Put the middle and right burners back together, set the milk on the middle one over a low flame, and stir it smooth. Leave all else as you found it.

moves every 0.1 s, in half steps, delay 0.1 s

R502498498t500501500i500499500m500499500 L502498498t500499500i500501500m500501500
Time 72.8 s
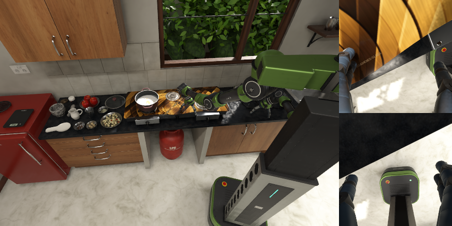C545 R696772521498600504596503473126t500425646i512574647m488574647e713708428 L539772532500600500586500449126t500575645i512426647m488426647e571691472

R507470503507502496500t500509500i500491500m500491500 L492488512508488509500t500496501i500503501m500503501
R512426510521504492500t500512500i500488500m500488500 L474474534518468519500t500489504i500509503m500509503
R520386516532506487500t500511499i500489499m500489499 L463458548528448527500t500497500i500501500m500501500
R522366518538508484500t500510499i500490499m500490499 L458444553532436528500t500491503i500507502m500507502
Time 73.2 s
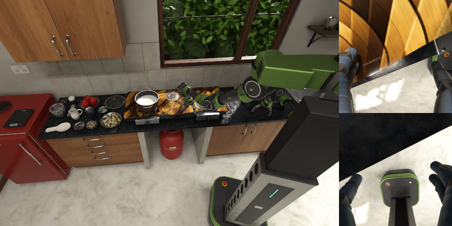C545 R698763523502599512596502471108t500437646i512562647m488562647e713709424 L536770537491599507591511461119t500568648i512431648m488431648e572694469

R524358520539510482500t500501500i500499500m500499500 L465434548536432525500t500502497i500500498m500500498
R526356519539510482500t500510501i500492501m500492501 L472426542537432519500t500500498i500501499m500501499
R527356521541510481500t500505500i500495500m500495500 L482420532535432511500i500500498m500500498
R527356521542510483500t500509501i500493501m500493501 L492416522533434503500t500497499i500503499m500503499
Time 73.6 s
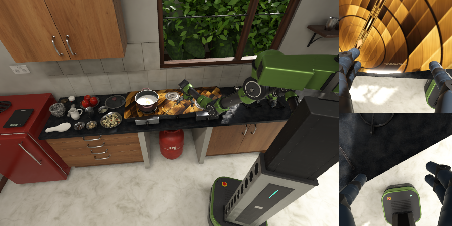C545 R701743526511595531594500467095t500444646i512556647m488556647e713711420 L530760544476595518597525496118t500567646i512433647m488433647e576698464

R525356522542510483500t500519499i500485500m500485500 L504416509532438498500t500496500
R525356522541510481500t500499500i500500499m500500499 L516416497529442492500t500495500i500504500m500504500
R525356522541510481500t500494499i500504499m500504499 L530416486525446485500t500495500i500505500m500505500
R525356522541510481500 L540418478524448479500t500496500i500505500m500505500
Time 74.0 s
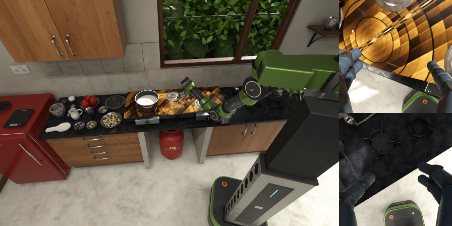C545 R706717531523582553592499461082t500450646i512550647m488550647e712711418 L531745546470592524591520537107t500562646i512438647m488438647e581705455

R527356521539510482500 L551420469522452475500t500496500i500505500m500505500
R527356523539510482500i500501500m500501500 L559422459519458474500t500499500i500501500m500501500
R522384518534508485500 L568424452516462470500t500490501i500507501m500507501
R514428509 L575426446514466467500t500496500i500504500m500504500
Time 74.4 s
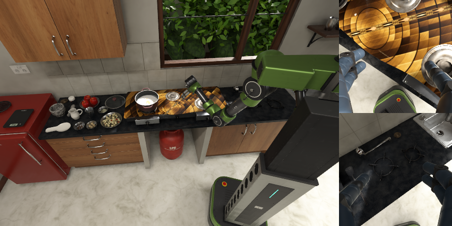C545 R710697535532568566590499457090t500446645i512553647m488553647e711710421 L539734541475593528581504558100t500559646i512442647m488442647e585708450

R507466503 L566440452511474471500t500497500i500504500m500504500
L543462469t500492500i500507500m500507500
Lt500480499i500515500m500515500
Lt500495500i500504500m500504500
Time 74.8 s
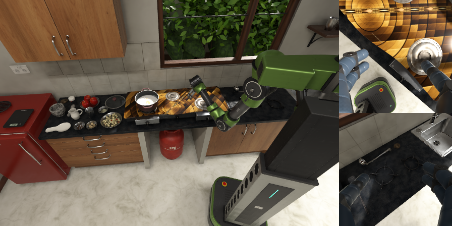C545 R711690536535563570590500455090t500446645i512553647m488553647e711710423 L548726535484594530572490568083t500550646i512449647m488449647e590711442

L504498497t500508500i500495500m500495500
Lt500513500
hold
hold
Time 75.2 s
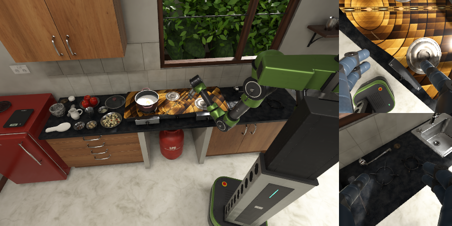C545 R711690537535563570590500455090t500446645i512553647m488553647e711710423 L549725535485594530572490569088t500553646i512448647m488448647e590711442

R503498493 L503496495
R505498493 L503496493
hold
R503498495
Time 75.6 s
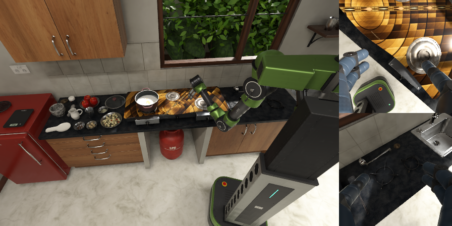C545 R711690536535563570590500455090t500446645i512553647m488553647e711710423 L549725534485594530572490569089t500554646i512447647m488447647e590711442

hold
hold
R533512461501500506500t500503500i500498500m500498500 L502458498502490498500t500498500i500501500m500501500
R565526426502498510500t500511500i500492500m500492500 L502420498503480493500t500489500i500508500m500508500
R591538396501500514500t500505500i500496500m500496500 L502388498506472491500t500497500i500503500m500503500
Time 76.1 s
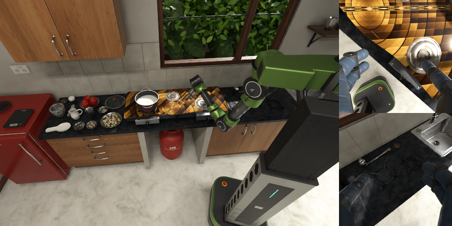C545 R712691535534563570590500455089t500446645i512553647m488553647e711710422 L549724534485594530571489569089t500553646i512447647m488447647e590711442

R601542386501500516500t500499500i500499500m500499500 L503378495506468491500t500486499i500512500m500512500
R603544383501502516500t500496500i500502500m500502500 L503374495506468491500t500504500i500498500m500498500
R601544386501506514500 L503376495504468489500
R601544386499508515500 L502376498504468489500t500508500
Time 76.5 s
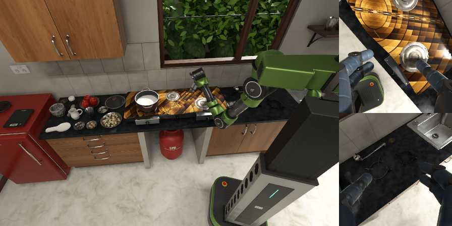C545 R729698516528565570589509456082t500450645i512549647m488549647e715715399 L549703534484594530556483581074t500546646i512454647m488454647e585708449

R599544386499512515500 L502384498504468489500
R601544386499514515500 L502414498
R601544384499518515500
R601544384497522515500
